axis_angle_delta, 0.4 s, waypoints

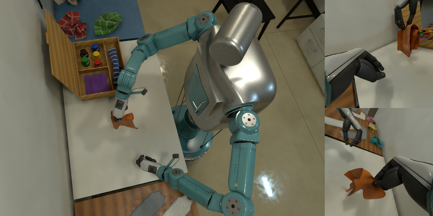R 510 30 196, 0 0 -100, 59 81 0, 0, tips 12 35 125, 18 50 125, 5 51 125. L 433 236 112, 4 -53 -85, -96 21 -17, 5, tips 15 -37 124, 21 -56 126, 4 -57 125. Base. Camera 531 404 1275, -20 -33 -92, -96 23 12

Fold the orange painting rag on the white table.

right position: 0.1 0.5 0.5; rotation: 0.00 0.00 -1.00 13.4; gripper: 0.0; thumb: 0.5 2.2 -0.8; index: 0.2 -1.2 -0.5; middle: 0.0 -0.6 -0.3
left rotation: 0.02 -0.37 0.93 0.2; gripper: 0.5; thumb: 0.0 0.0 0.0; index: 0.0 0.0 0.0; middle: 0.0 0.0 0.0
base: 0.0 0.0 0.0
